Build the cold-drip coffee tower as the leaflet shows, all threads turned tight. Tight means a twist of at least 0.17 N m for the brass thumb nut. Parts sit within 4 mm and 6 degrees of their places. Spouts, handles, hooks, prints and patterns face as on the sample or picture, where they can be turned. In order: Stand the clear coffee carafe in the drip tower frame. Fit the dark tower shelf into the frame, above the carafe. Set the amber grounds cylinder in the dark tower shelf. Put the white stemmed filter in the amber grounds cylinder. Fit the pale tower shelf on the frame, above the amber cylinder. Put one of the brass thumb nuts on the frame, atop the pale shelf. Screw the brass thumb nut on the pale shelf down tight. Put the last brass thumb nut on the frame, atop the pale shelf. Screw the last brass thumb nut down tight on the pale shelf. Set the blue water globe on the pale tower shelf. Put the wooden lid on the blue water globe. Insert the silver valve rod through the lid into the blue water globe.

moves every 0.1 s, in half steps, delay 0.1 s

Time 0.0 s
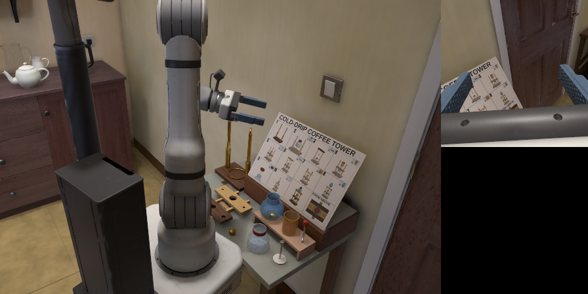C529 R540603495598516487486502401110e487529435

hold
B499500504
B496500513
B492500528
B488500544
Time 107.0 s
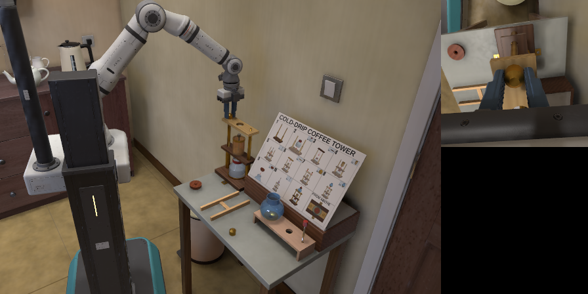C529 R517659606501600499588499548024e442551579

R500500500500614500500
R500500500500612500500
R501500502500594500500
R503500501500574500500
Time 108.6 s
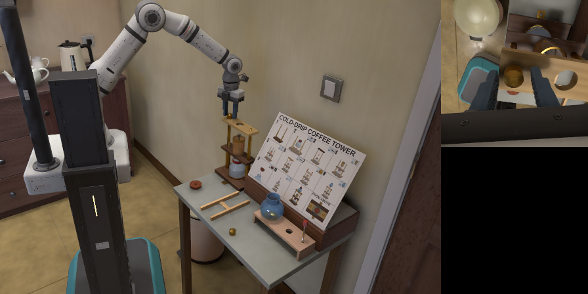C529 R517657606501600500578499438040e441550579

R499450491500498500500
R497458473501494502500
R496474448501488502500
R494496423500476500500
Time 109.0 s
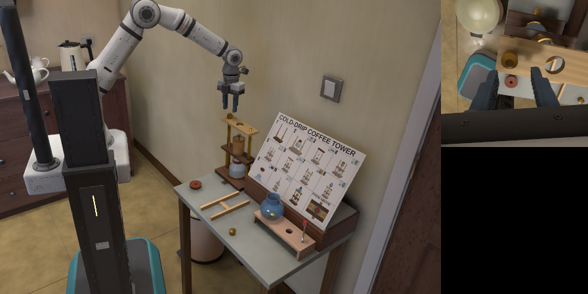C529 R517648600501600500581500441040e437547575

R492514408500464500500
R493528403498456501500
R496538403497454499500
R500548406500452500500
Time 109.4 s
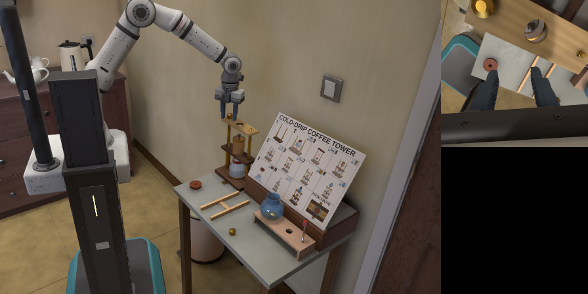C529 R516652582501600500593499464040e437545568

R503556411500452500500
R508564415500452500500
R511566420500452500500
R511568420500452500500
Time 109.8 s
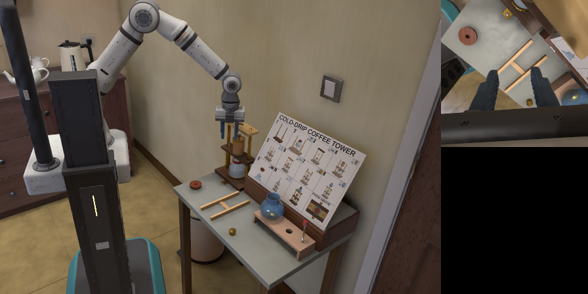C529 R517665563500600500600500500040e442548560

R511568420499450498500
R509568421497450499500
R508564419497452499500
R507562418500452500500
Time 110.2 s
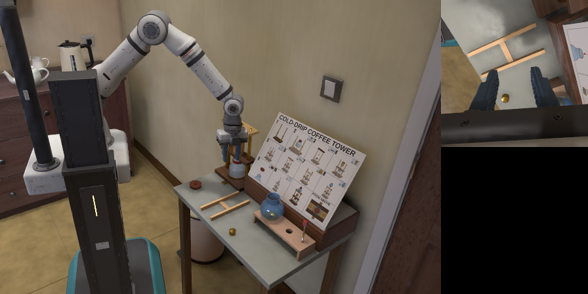C529 R519682543500600500592500540040e453558550

R508560415500452500500
R505560414499452498500
R505558414499452498500
R504558412500452500500
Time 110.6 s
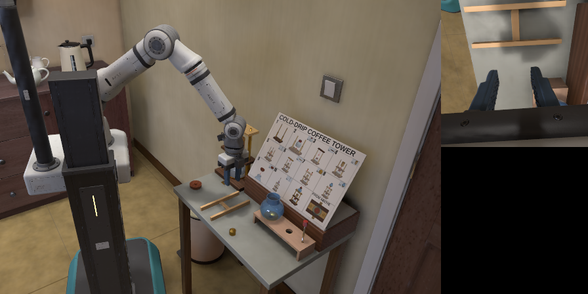C529 R520695525500600500572500570040e459567539

R504560412499452498500
R504562415499454498500
R503562422497460499500
R503562437498474501500
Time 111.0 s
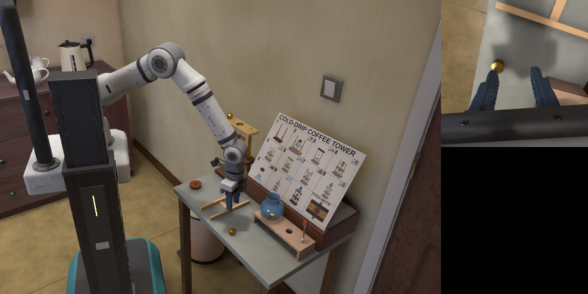C529 R521708506500600500545500589040e464579527

R502556454500486500500
R500542474
R499528491
R499514498
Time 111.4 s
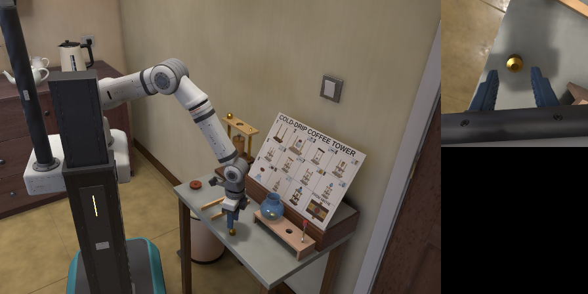C529 R521718500500600500539500592040e466587522

R500504500
hold
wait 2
R500506500500500500505
R501514502
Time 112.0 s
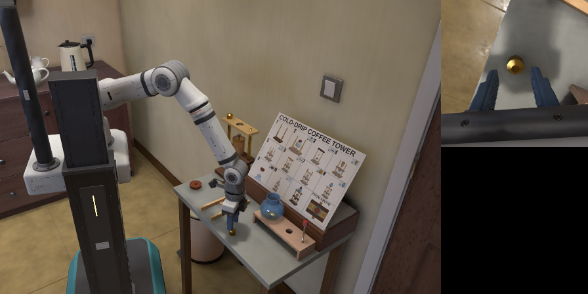C529 R521719499500600500539500592040e466588522

R501522502
R501528502
R500528500
R500524500
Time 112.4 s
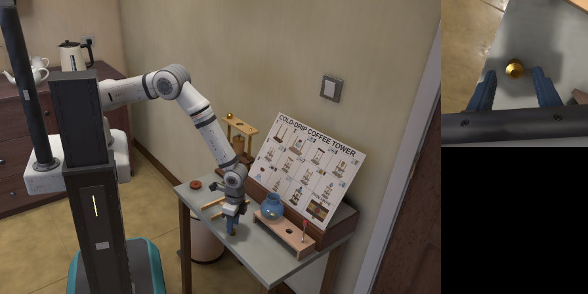C529 R522723500500600500539500592045e468591521

R498520501
R500516500
hold
hold
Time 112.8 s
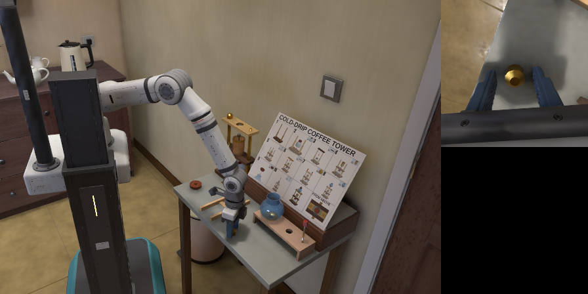C529 R522728500500600500539500592045e469595521

R498500501
hold
hold
hold
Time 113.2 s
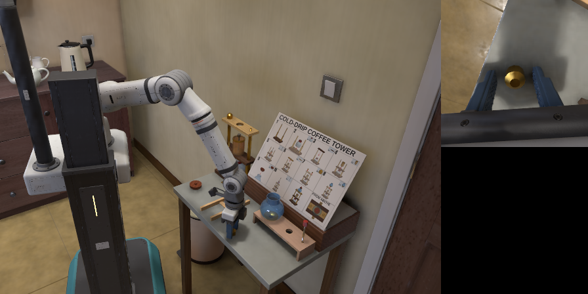C529 R521728500500600500539500592045e469595521

R500500500500500500470
hold
hold
hold
hold
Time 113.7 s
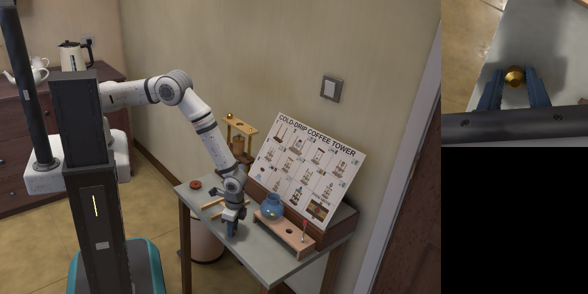C529 R522728500500600500539500592024e469595521

hold
R501494502
R501484502
R500466504500498500500
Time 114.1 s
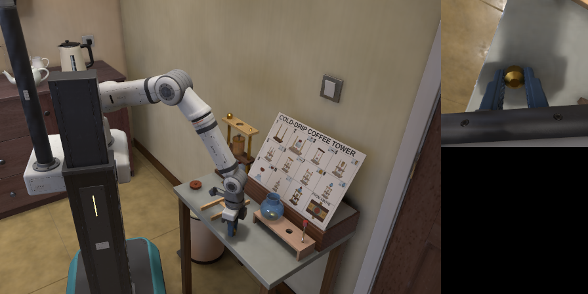C529 R522727500500600500539500592024e469594521

R498448508500492500500
R499434524500478500500
R497428549500456500500
R499430567500438500500
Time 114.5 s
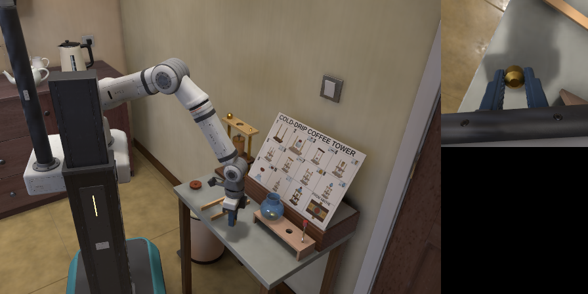C529 R521714505501600500522500597024e465583526

R499436574500428500500
R500438575500424500500
R502432572500422500500
R504426566500422500500
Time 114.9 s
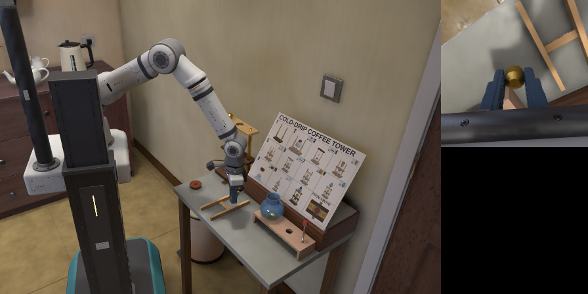C529 R521702519501600499474501597024e463574534

R505424561501422502500
R506422558499422503500
R507420557500422500500
R507420557500422500500
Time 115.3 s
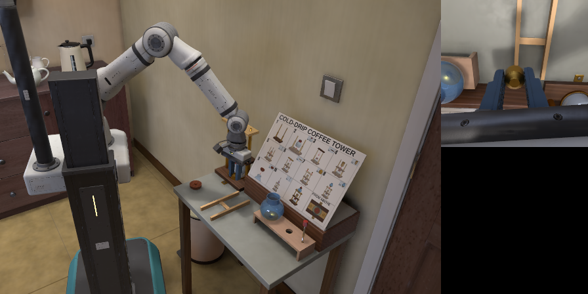C529 R523685533500600499425501566024e457563543

R508420554500422500500
R511420555500424500500
R511420559501424502500
R515424561501422502500
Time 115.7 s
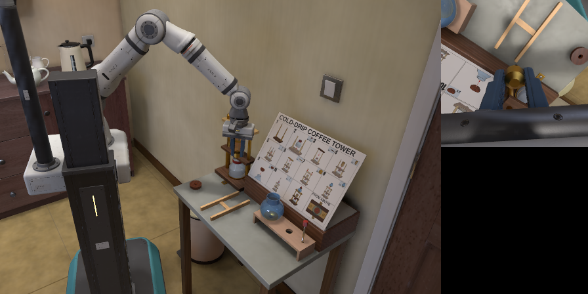C529 R524668545501600499401501514024e450555550

R519428564500422500500
R524436568500422500500
R528444572500422500500
R538458575500428500500
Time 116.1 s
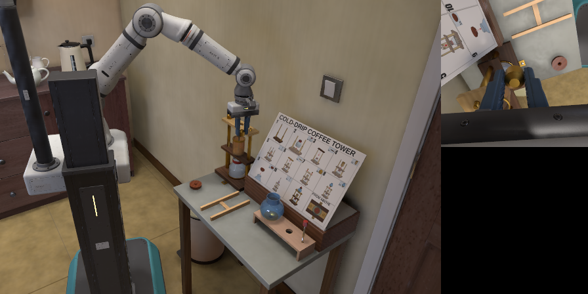C529 R530651561500600499413500450024e446551559

R542474578500436500500
R538494568500452500500
R529512550502472499500
R518524529502488499500
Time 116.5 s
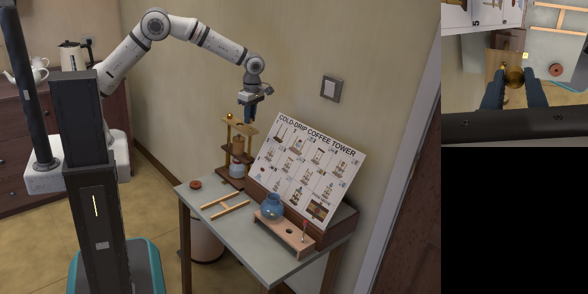C529 R537648575500600499436499423024e450555564

R507526512
R500518504
hold
hold
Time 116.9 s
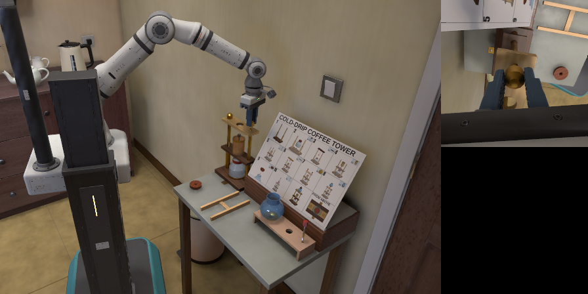C529 R538653577501600499438500421024e453558566

R500500500
hold
R500502500
R500504500
R500508500
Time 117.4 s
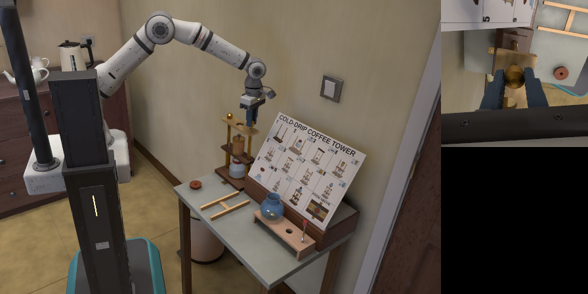C529 R538654577501600499438500422024e453558566

R500508500
R500508500
R500508500
R500510500
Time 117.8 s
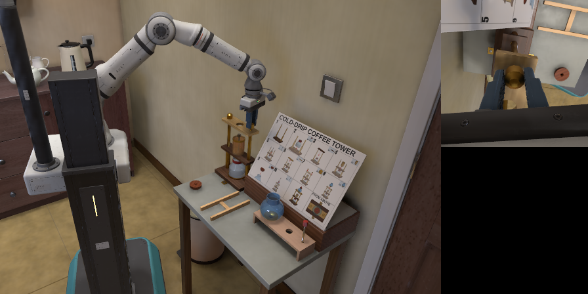C529 R538655577501600499438500422024e453559566

R500510500
R500508500
R500508500
R500506500
